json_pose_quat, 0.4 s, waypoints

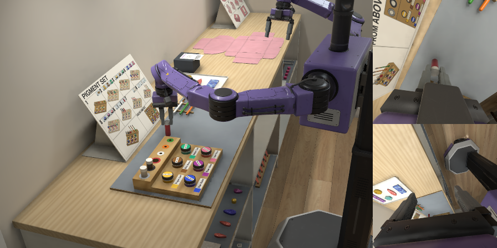R 398 -394 236, 3 39 -92, -100 6 0, 94. L 618 278 75, 1 0 -100, -87 -49 -1, 22. Base. Camera -207 1497 885, 45 -75 -49, -87 -49 -6
{"right": {"position": [0.398, -0.394, 0.236], "rotation": [0.146, -0.672, 0.713, 0.135], "gripper": 0.094}, "left": {"position": [0.618, 0.278, 0.075], "rotation": [0.003, -0.862, 0.507, -0.004], "gripper": 0.022}, "base": [0.000, 0.000, 0.000]}

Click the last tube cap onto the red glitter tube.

{"right": {"position": [0.401, -0.393, 0.236], "rotation": [0.144, -0.672, 0.714, 0.135]}, "left": {"position": [0.615, 0.290, 0.103], "rotation": [0.000, -0.862, 0.507, 0.001], "gripper": 0.012}}
